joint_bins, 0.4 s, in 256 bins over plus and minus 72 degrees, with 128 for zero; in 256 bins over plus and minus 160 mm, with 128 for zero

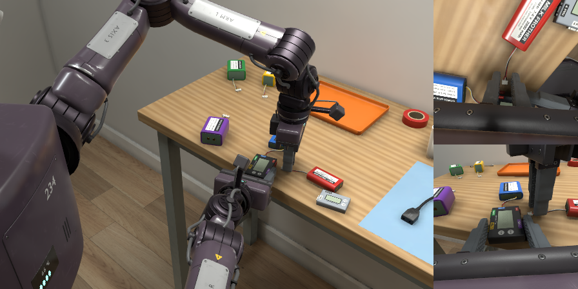R joints 67 -7 -98 81 3 -19 -110, 420 385 15, 31 93 -20, 95 -31 0, 53. L joints -37 128 27 94 -71 28 -72, 486 407 22, 0 0 -100, -21 -98 0, 16. Torso joints 579. Camera 424 -413 668, -10 80 -59, 99 11 -2

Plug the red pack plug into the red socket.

128 128 128 128 128 128 128 87 129 122 128 132 131 121 129 37 128
